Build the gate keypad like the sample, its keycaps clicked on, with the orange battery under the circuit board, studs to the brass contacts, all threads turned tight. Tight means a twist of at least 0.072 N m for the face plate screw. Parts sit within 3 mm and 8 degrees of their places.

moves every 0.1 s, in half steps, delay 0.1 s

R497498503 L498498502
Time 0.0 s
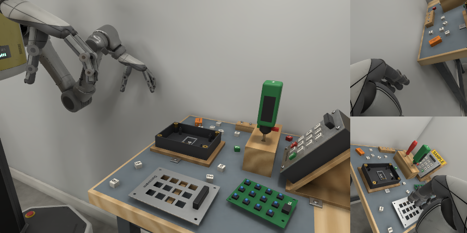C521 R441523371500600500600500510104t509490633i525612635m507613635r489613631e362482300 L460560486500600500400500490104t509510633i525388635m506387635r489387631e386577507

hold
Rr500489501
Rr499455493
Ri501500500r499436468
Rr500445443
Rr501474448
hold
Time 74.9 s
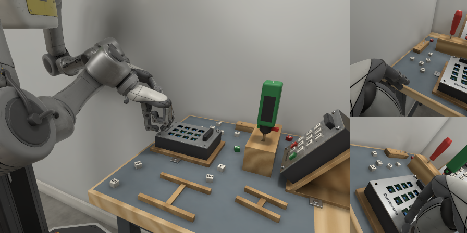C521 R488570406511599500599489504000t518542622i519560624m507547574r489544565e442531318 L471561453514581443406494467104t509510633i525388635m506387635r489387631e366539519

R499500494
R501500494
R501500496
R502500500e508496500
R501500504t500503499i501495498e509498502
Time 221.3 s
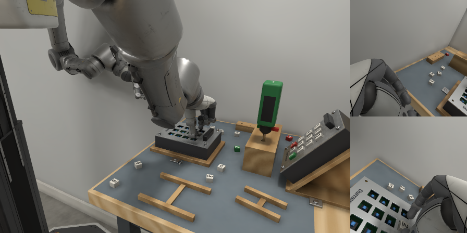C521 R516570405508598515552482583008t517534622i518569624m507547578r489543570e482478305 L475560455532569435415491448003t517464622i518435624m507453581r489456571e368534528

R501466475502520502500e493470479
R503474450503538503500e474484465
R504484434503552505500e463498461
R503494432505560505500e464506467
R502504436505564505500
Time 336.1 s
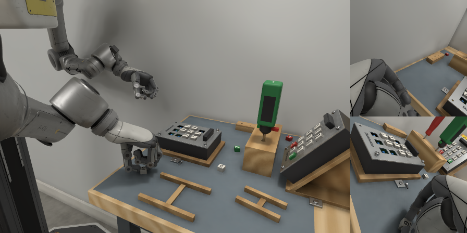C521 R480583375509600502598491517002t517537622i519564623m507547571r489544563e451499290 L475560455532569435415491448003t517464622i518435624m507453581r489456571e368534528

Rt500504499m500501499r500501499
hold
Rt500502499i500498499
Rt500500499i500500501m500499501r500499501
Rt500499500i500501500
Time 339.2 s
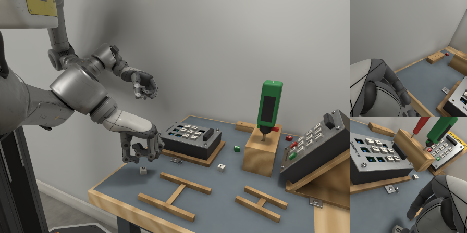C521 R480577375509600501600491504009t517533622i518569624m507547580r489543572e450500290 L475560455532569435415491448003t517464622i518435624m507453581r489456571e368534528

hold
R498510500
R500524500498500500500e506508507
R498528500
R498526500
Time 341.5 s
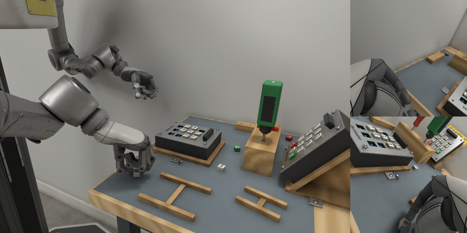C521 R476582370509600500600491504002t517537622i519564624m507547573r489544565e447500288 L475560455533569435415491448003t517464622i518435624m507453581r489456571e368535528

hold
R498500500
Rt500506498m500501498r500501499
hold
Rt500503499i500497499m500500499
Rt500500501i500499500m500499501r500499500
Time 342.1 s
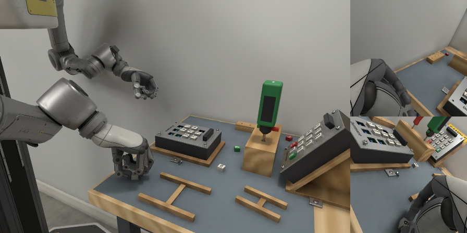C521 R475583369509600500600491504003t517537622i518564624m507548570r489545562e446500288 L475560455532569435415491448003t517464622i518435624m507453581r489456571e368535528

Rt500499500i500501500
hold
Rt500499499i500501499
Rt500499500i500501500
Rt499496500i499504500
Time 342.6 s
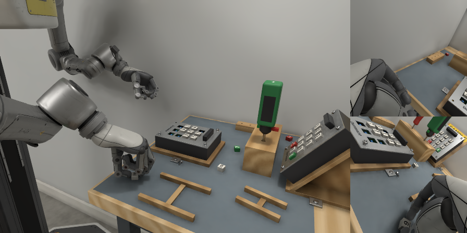C521 R475583369509600500600491504005t517535622i518566624m507547571r489544563e446500288 L475560455532569435415491448003t517464622i518435624m507453581r489456571e368535528

hold
Rm500500504r500500503
Rm500500506r500499506
R498492500m500500507r500499506e510492500
R498478500i500499500m500500505r500500505
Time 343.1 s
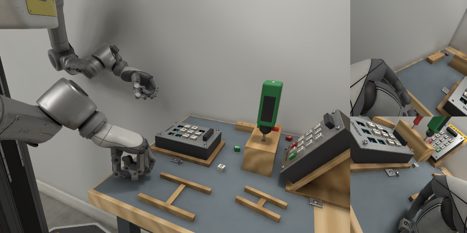C521 R475583369509600500600491504010t517532623i518570624m507547575r489544567e446500288 L475560455532569435415491448003t517464622i518435624m507453581r489456571e368535528

R497462497r500500503
R495450489m500501502r500500502
R494458483
R494480481r500500501
R495496487m500500501
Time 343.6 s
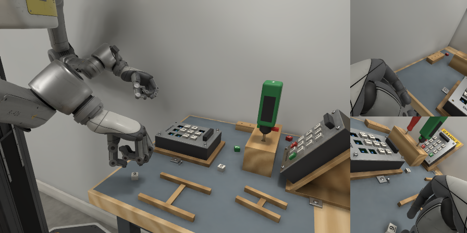C521 R475573366509600500600491504011t517532623i518570624m507547579r489543571e446494284 L475560455533569435415491448003t517464622i518435624m507453581r489456571e368534528

R496502493
hold
hold
hold
R501492512t500501500i500499500
R503492524502502500500
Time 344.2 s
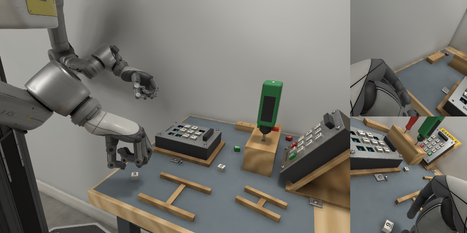C521 R474574365509600500600491504010t517532623i518569624m507547580r489543571e445492283 L475560455532569435415491448003t517464622i518435624m507453581r489456571e368534528

R503508524e515522519
R503524516500504500500
R502518510
R498506502
hold
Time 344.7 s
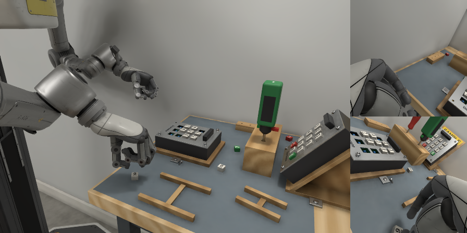C521 R476576369509600500600491502009t517532623i518569624m507547580r489543571e447497286 L475561455532569435415491448003t517464622i518435624m507453581r489456571e368534528

hold
R498510500
R498524500500498500500
R498530500
R498526500
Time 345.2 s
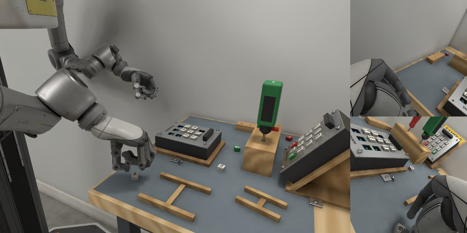C521 R476580369508600501600492503009t517532623i518569624m507547580r489543571e446499287 L475560455532569435415491448003t517464622i518435624m507453581r489456571e368534528

R498514500
hold
hold
Rt500503500i500497500
Rt501506500i501494500
hold
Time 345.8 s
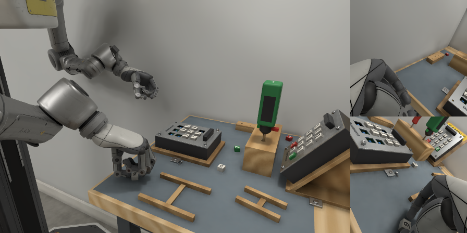C521 R476583369508600501600492503008t517534623i518568624m507547580r489543571e446500288 L475560455532569435415491448003t517464622i518435624m507453581r489456571e368534528

Rt501506499i501494499
Rt500503499i500497498
R498500500t501505498i501494497m500500498r500500498
Rm500500496r500500497
R501494504t500506498r500500497
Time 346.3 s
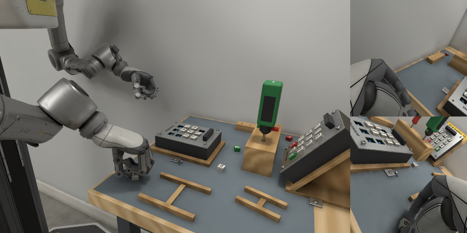C521 R476583369508600501600491503003t517537623i519564624m507547579r489543570e446500288 L475560455532569435415491448003t517464622i518435624m507453581r489456571e368534528

R505488511m500500497r500500497
R515490523m500500497r500500497e522508516
R523496530e528514525
R518502525m500500497r500500497
R507506515m500500497r500501497
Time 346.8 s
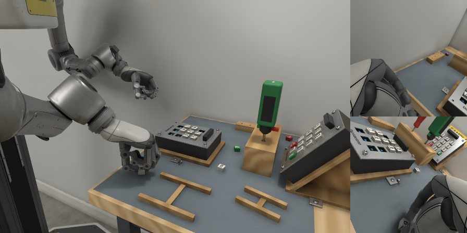C521 R479582374508600501600492503002t517537622i519564624m507547574r489543566e449501290 L475560455532569435415491448003t517464622i518435624m507453581r489456571e368535528

R503506503
Rm500501497r500501498
R498498500
Rr500501499
Rt500504499i500496499
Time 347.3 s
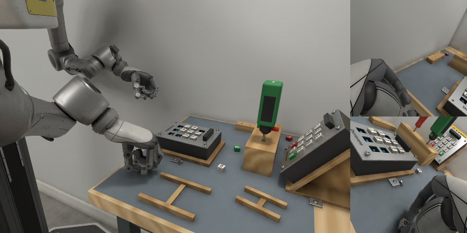C521 R480583375508600501600492503003t517537622i519564624m507548570r489545563e450503292 L475560455533569435415491448003t517464622i518435624m507453581r489456571e368535528

Rt500501500i500499500
Rt500499500i500501500m500500501r500499501
hold
Rt500499500
Rt500499500i500501500
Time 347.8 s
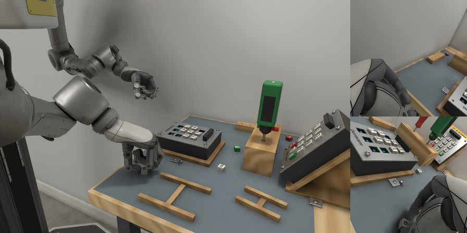C521 R480583375508600501600492503005t517536623i519566624m507548570r489544563e450503292 L475560455532569435415491448003t517464622i518435624m507453581r489456571e368535528

Rt500497500i500503500
Rt499496499i499505499
Ri500503500m500499501r500500501
Rm500499505r500499504
R498496500m500500506r500499506
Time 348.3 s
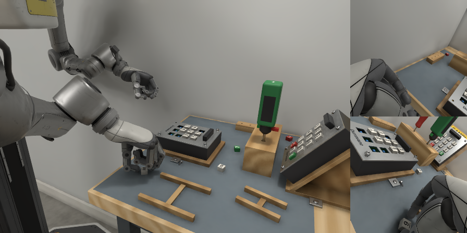C521 R480583375508600501600492503011t517532622i518570624m507547571r489544564e450503292 L475560455532569435415491448003t517464622i518435624m507453581r489456571e368535528

R498486500m500500507r500499506
R498470498m500500505r500500504
R496456493t500501500
R495450485i499500499e500468482
R492468483m500500501r500500501e500472484
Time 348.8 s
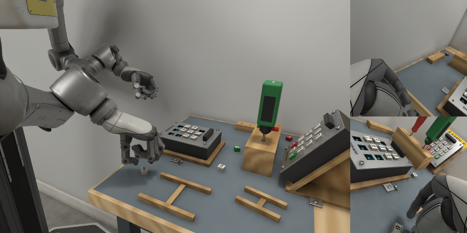C521 R480576374508600501600491503011t517532622i519570624m507547579r489543570e450500290 L475560455532569435415491448003t517464622i518435624m507453581r489456571e368535528

R494492483
R495502489
hold
hold
hold
R501494512
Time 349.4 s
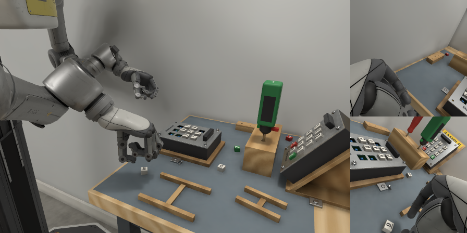C521 R479574371508600501600492503010t517532622i518570623m507547580r489543571e449496287 L475560455532569435415491448003t517464622i518435624m507453581r489456571e368535528

R505492521t500504499i501496499m500500499r500500499
R505508521500502500500t500501500i500499500m499500500r500501500
R502524516t500502500i500497500
R500518508t500499501i500501501m500500501r500500501
R498504502
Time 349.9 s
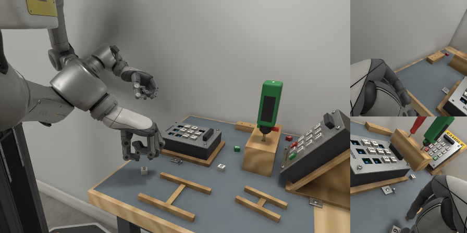C521 R480576375508600501600492502007t517534622i518568623m506547580r489544571e451500290 L475561455532569435415491448003t517464622i518435624m507453581r489456571e368535528

hold
hold
R498512500
R498526500498498498500e504508507
R498530500
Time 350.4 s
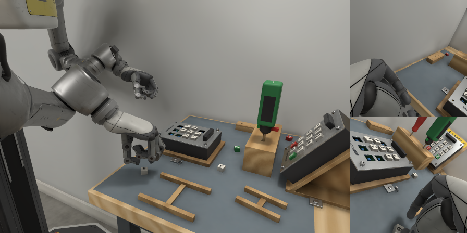C521 R480579375508600500600492502008t517534622i518569624m507547580r489543572e451501291 L475560455532569435415491448003t517464622i518435624m507453581r489456571e368535528

R498526500
R498516500
hold
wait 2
Rt501503500i500496500
Rt501505500i500495500
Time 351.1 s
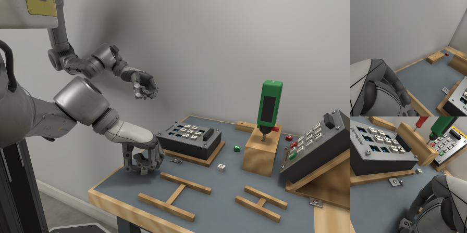C521 R481583375509600500600491503008t517534622i518569624m507547580r489543572e450503292 L475560455532569435415491448003t517464622i518435624m507453581r489456571e368534528

Ri500495500
Rt500502500
Rt500502499i501497498m500500499r500500499
Rt500505498i501494497m500500497r500500497
R499496504t500505498i501495497m500500496
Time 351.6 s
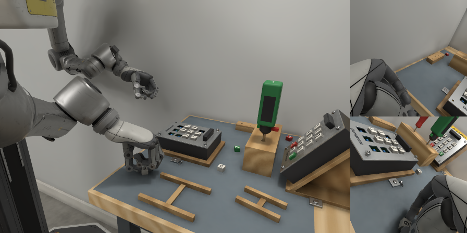C521 R481583375509600500600491503003t517536622i519565624m507547580r489543571e450503292 L475560455532569435415491448003t517464622i518435624m507453581r489456571e368534528

R498490509t501506498i501495498r500500497
R500488520m500500497r500500497
R503492534t500505499m500500497r500500497
R504500536t500505499m500500497r500500497
R501508524t500505499m500500497r500500497e513516520
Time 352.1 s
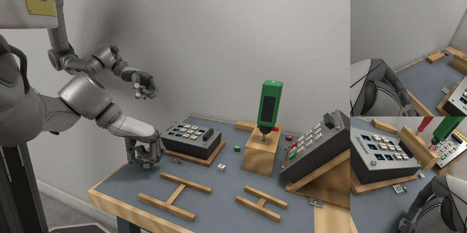C521 R481582380509600500600491503002t517537622i519565624m507547574r489544566e452506295 L475560455532569435415491448003t517464622i518435624m507453581r489456571e368535528

R500508510
Rm500500497r500501498
R498500500
R498498500
Rm500501499r500501499
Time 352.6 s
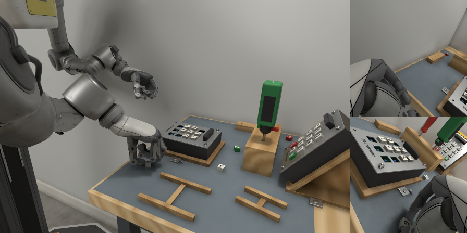C521 R482583382509600500600491503002t517537622i519565624m507547570r489544563e453508298 L475560455533569435415491448003t517464622i518435624m507453581r489456571e368535528

Rt500502499i500497499
Rt500499500i500499500m500500501r500499500
Ri500501500m500499501r500499501
hold
Rt500499500i500501500
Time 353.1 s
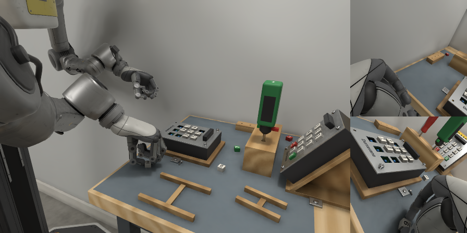C521 R482583382509600500600491503004t517536622i519566624m507547571r489544563e453508298 L475560455532569435415491448003t517464622i518435624m507453581r489456571e368535528

Ri500501500
Rt500496500i500504500
hold
Ri500502500m500500503r500500503
Ri499500500m500500506r500499505
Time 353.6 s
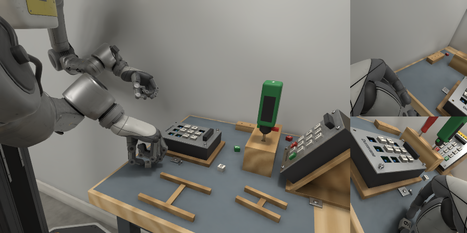C521 R482583382509600500600491503009t517533622i519570624m507547571r489544563e453508298 L475560455532569435415491448003t517464622i518435624m507453581r489456571e368535528

R498492500m500500507r500499506
R498478500m500500506r500500505
R497462497r500500503
R495450489e506472480
R494456483m500501501
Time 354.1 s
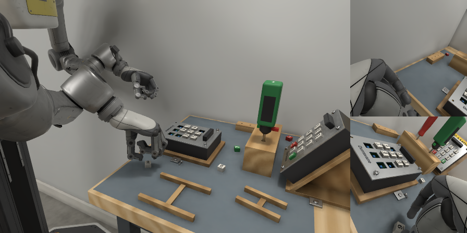C521 R482577382509600500600491503010t517532622i518569624m507546579r489543571e453507297 L475560455532569435415491448003t517464622i518435624m507453581r489456571e368535528

R494480481
R493498485
hold
R498500498
hold
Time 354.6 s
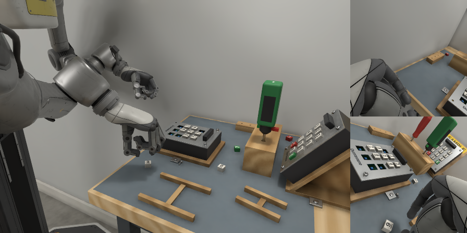C521 R481574378509600500600491503010t517532622i518569624m507547580r489543571e453502293 L475560455532569435415491448003t517464622i518435624m507453581r489456571e368535528

hold
R498498500502500500500e483508496
Re449528491
R496500501e423544493
Re410550500
R498498500e405552505
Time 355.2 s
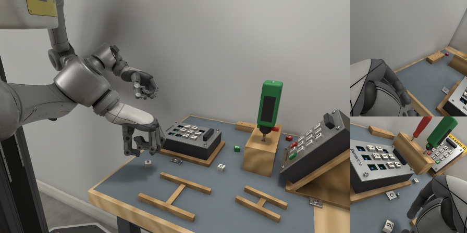C521 R481574378508600501600492503010t517532622i518569624m507547580r489543571e443507291 L475560455532569435415491448003t517464622i518435624m507453581r489456571e368535528

Re403554513
R498498500500500498500e400556522
Re398556531
Re398554541
Re397552554
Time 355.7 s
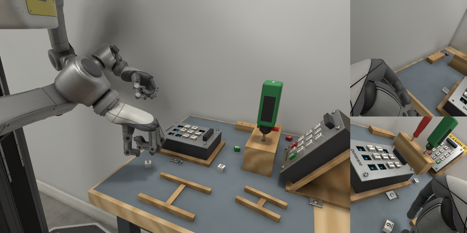C521 R481574378508600501600492503010t517532622i518569624m507547580r489543571e418521295 L475560455532569435415491448003t517464622i518435624m507453581r489456571e368535528

Re397552564
R498500500e406546568
Re441528548
hold
hold
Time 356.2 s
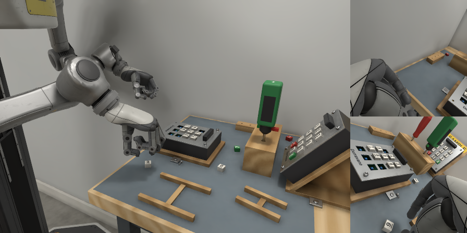C521 R481574378508600501600492503010t517532622i518569624m507547580r489543571e395532309 L475560455533569435415491448003t517464622i518435624m507453581r489456571e368535528

hold
hold
R498496500500486500500t500501500i500499500
R498492500498470502500
R500492500499456504500
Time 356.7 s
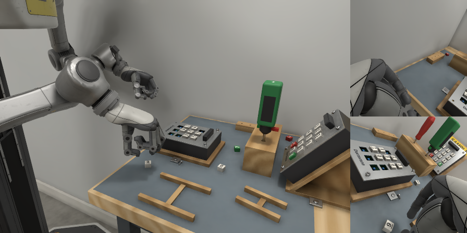C521 R481573378508600501599492514010t517532622i518569624m507547580r489543571e397530305 L475560455533569435415491448003t517464622i518435624m507453581r489456571e368535528

R500492502501446504500
R501492504501440504500
R501490504499436504500
R501492506499434504500
R502494508499434506500
